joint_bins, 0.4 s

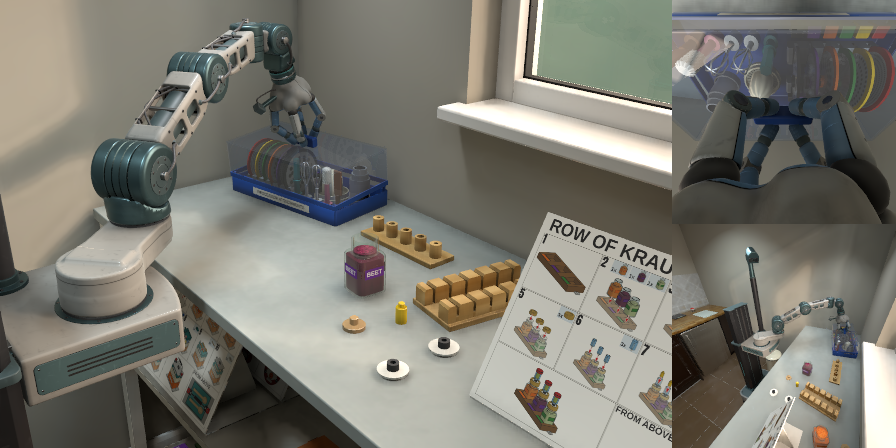R joints -43 11 55 35 21 70 -44, 720 382 164, 33 6 -94, 53 81 24, 27, tips 0 -22 156, 22 0 156, 0 23 157, -24 0 157. Torso joints 588. Base. Camera -302 -1128 701, 55 74 -39, 80 -60 -1

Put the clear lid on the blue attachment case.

137 115 139 112 137 131 122 19 128 127 129 130 128 129 128 129 129 126 128 129 128 128 128 128
